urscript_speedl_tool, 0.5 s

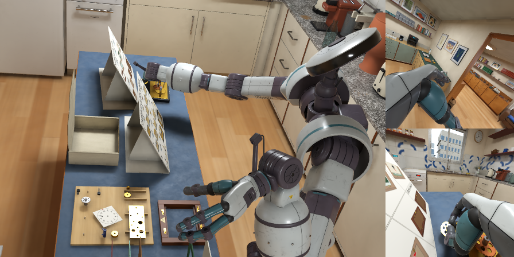R -63 1355 2283, -33 88 34, 41 -19 89, 0, tips 24 45 133, 28 70 136, 9 56 81. L 107 787 776, -90 44 3, 9 11 99, 119, tips 21 14 152, 30 -130 154, 6 -130 154. Base. Camera 1396, 9 58 81, 99 -15 0

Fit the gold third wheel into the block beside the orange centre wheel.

speedl(in_tool([0.013, 0.008, -0.032, 0.11, -0.34, -0.40]), a=5) # right
rq_move(255) # right
set_thumb([-0.001, 0.002, -0.002]) # right
set_index([0.000, 0.000, 0.000]) # right
set_middle([0.000, 0.000, 0.000]) # right
speedl(in_tool([0.000, 0.000, 0.000, 0.00, 0.00, 0.00]), a=5) # left
rq_move(0) # left
set_thumb([0.000, 0.000, 0.000]) # left
set_index([0.000, 0.000, 0.000]) # left
set_middle([0.000, 0.000, 0.000]) # left
set_base([0.000, 0.000, 0.000])
